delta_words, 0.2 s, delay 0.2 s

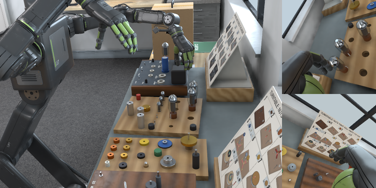R -94 283 939, -1 100 0, 92 1 -40, 96, tips 15 -12 123, 21 106 124, 4 106 125, -13 107 122, -28 104 102. L 156 559 1479, -1 100 0, -49 0 87, 57, tips 15 -11 124, 24 -83 126, 6 -82 125, -10 -40 66, -22 -40 59. Base. Camera 735, -3 42 91, 100 7 0

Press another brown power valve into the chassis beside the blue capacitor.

R right 0 tipaway 0 L right 15 down 15 near 97 cw 5 tipright 1 open 1t500500500i500500500m500499500r500500500l500500500 B500500500
